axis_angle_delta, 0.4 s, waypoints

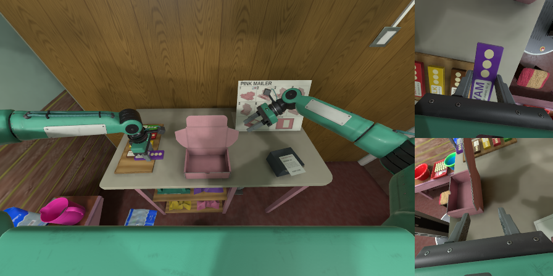R 608 -196 1035, -12 77 -63, 99 3 -16, 56. L 489 270 964, 0 0 -100, -100 -5 0, 43. Base. Head 0 50. Camera 133 0 1508, 64 0 -77, 0 -100 0

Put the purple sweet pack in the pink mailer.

right position: -0.1 0.0 0.0
left position: -0.4 -15.1 0.0; rotation: -0.40 0.09 -0.91 1.1; gripper: 4.1
base: 0.0 0.0 0.0
